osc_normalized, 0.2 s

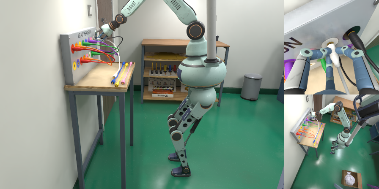R 693 -166 1044, 79 -19 -58, -57 -59 -57, 13, tips 0 -9 141, 11 13 145, -18 3 145. Base. Camera 273 1530 1245, 4 -93 -36, -100 -4 1

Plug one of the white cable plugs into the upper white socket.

[0.040, 0.000, 0.003, 0.000, 0.000, 0.000, 1.00, 0.000, 0.000, 0.000, 0.000, 0.000, 0.000, 0.000, 0.000, 0.000, -0.002, 0.000, 0.000]
